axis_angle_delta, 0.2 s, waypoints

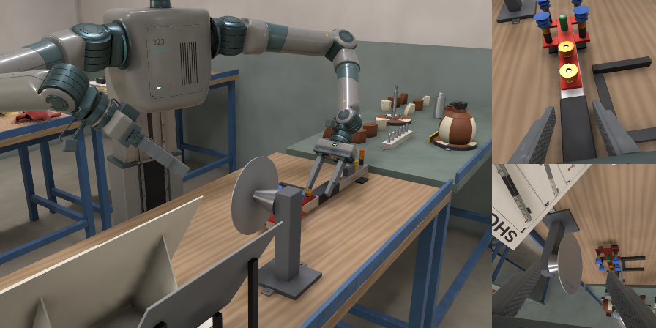R 575 -290 302, 19 72 -67, -97 23 -3, 100. L 445 301 44, 16 -69 -71, -97 -23 0, 57. Base. Camera 1438 -792 648, -73 59 -33, 63 78 -1

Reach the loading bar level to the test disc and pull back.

right position: -0.1 0.0 0.1; rotation: -0.51 0.19 0.84 0.2
left position: 0.2 -0.4 -2.4; rotation: 0.72 -0.32 0.62 0.2
base: 0.0 0.0 0.0
